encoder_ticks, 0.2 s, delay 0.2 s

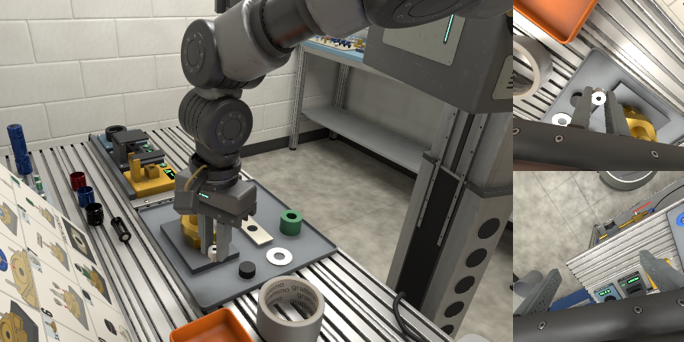R joints -38 139 36 130 -56 20 167, 412 -330 1129, 0 0 -100, 0 100 0, 110. L joints 99 19 -126 88 -57 10 21, 562 198 937, -1 0 -100, 66 -75 -1, 18. Torso joints 818. Base. Camera 656 652 1325, -28 -83 -48, -96 29 6
1618,3628,2462,3529,1410,2271,3947,110,3175,2259,609,3052,1400,2159,2291,18,818,0,0,2048

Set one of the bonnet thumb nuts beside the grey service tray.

1612,3627,2464,3531,1409,2265,3948,110,3095,2261,620,2998,1415,2113,2080,31,821,0,0,2048
